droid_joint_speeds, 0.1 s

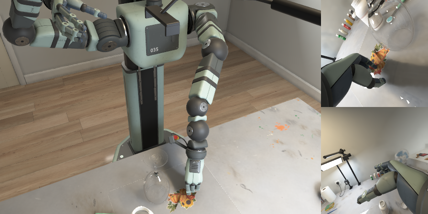R joints 150 75 94 107 76 -1 12, 465 -326 572, 63 69 -35, 76 -65 8, 81, tips 13 -10 103, 18 89 104, 3 90 105, -11 90 102. L joints 93 -19 42 46 29 -10 -37, 591 -123 14, -7 4 -100, -85 52 8, 21, tips 13 -15 105, 13 -61 105, 5 -36 62, -9 -34 55. Torso joints 684. Camera 1045 -434 804, -70 32 -63, 42 91 -1

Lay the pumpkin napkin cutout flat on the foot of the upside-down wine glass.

[0.00, 0.00, 0.00, 0.00, 0.00, 0.00, 0.00, 0.00, 0.000, 0.000, 0.000, 0.000, 0.000, 0.000, 0.000, 0.000, 0.000, 0.000, 0.000, 0.000, -0.16, -0.16, -0.15, -0.47, -0.01, -0.25, -0.07, 0.72, 0.000, 0.000, 0.000, 0.005, -0.012, 0.003, 0.000, 0.000, 0.000, 0.000, 0.000, 0.000, 0.000]
